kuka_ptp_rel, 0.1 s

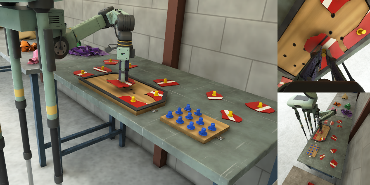R joints -1 109 75 127 -114 -90 -73, 365 -328 81, 0 1 -100, -82 -57 -1, 12. Torso joints 619. Base. Camera -447 -1044 446, 74 56 -37, 62 -78 6

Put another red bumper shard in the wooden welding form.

PTP_REL {A1 1.15, A2 -0.46, A3 1.06, A4 0.70, A5 1.29, A6 0.66, A7 -2.49}
GRIP(0.1)
